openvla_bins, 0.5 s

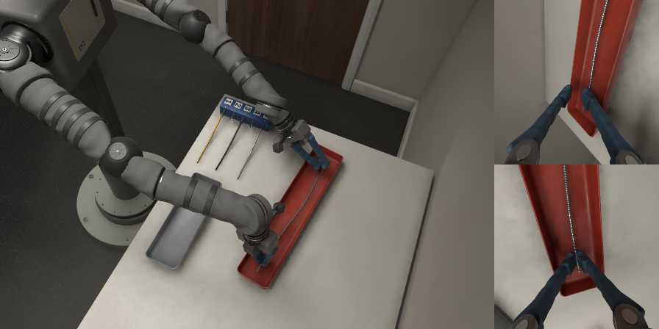R 45 266 1192, 14 60 79, 84 35 -41, 2. L 230 -1 1328, 64 70 31, -54 12 84, 20. Camera 1998, 3 -52 -85

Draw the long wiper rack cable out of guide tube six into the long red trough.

128 127 126 128 128 128 41 128 126 126 128 128 128 41
